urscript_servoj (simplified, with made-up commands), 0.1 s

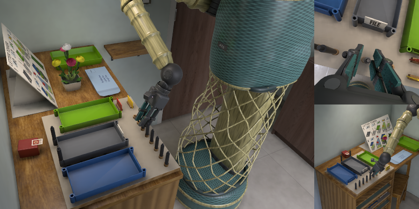R joints 108 13 56 117 63 66 117, 656 83 75, 47 -3 -88, -7 -100 0, 27. Torso joints 774. Base. Camera 1110 805 838, -46 -64 -62, -85 52 8
servoj([1.8833, 0.2291, 0.9775, 2.0473, 1.0935, 1.1486, 2.0468])
rq_move(194)
set_torso([0.774])
set_base([0.000, 0.000, 0.0000])

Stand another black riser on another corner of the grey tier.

servoj([1.8649, 0.2232, 0.9679, 2.0401, 1.0748, 1.1445, 2.0572])
set_base([0.000, 0.000, -0.0002])
